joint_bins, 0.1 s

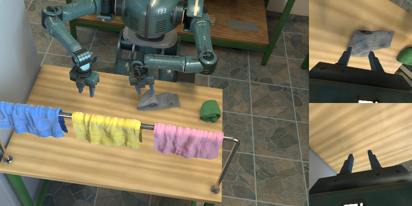R joints 107 36 -98 80 -77 95 -122, 532 -206 1005, 0 0 -100, 25 97 0, 43. L joints 88 15 -90 101 88 -102 89, 391 36 891, -2 22 -98, -5 97 22, 52. Torso joints 333. Base. Camera 1476 117 2210, -61 -2 -79, -12 99 7

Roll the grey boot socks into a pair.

130 127 129 126 129 131 127 100 131 127 128 128 132 127 128 120 122 128 128 128
